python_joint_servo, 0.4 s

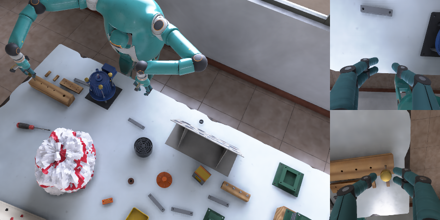R joints 87 70 -83 67 -80 78 -71, 555 -420 131, -1 0 -100, -7 -100 0, 35, tips 0 -27 145, 12 26 147, -12 26 146. L joints 76 88 -68 138 -91 78 -21, 319 263 152, 1 -1 -100, 0 -100 1, 29, tips 0 24 145, 12 -23 146, -12 -23 146. Torso joints 469. Base. Camera 1022 741 1529, -42 -19 -89, -48 88 4
right.servo_j([1.519, 1.218, -1.456, 1.175, -1.393, 1.361, -1.231])
right.gripper.move(0.035)
right.move_thumb(0.000, -0.027, 0.145)
right.move_index(0.012, 0.026, 0.147)
right.move_middle(-0.012, 0.026, 0.146)
left.servo_j([1.332, 1.534, -1.193, 2.404, -1.587, 1.362, -0.374])
left.gripper.move(0.029)
left.move_thumb(0.000, 0.024, 0.145)
left.move_index(0.012, -0.023, 0.146)
left.move_middle(-0.012, -0.023, 0.146)
torso.move(0.469)
base.move(0.000, 0.000, 0.000)

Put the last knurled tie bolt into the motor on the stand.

right.servo_j([1.518, 1.218, -1.456, 1.176, -1.394, 1.360, -1.230])
right.gripper.move(0.012)
right.move_thumb(0.000, -0.016, 0.145)
right.move_index(0.012, 0.014, 0.147)
right.move_middle(-0.012, 0.014, 0.146)
left.gripper.move(0.030)
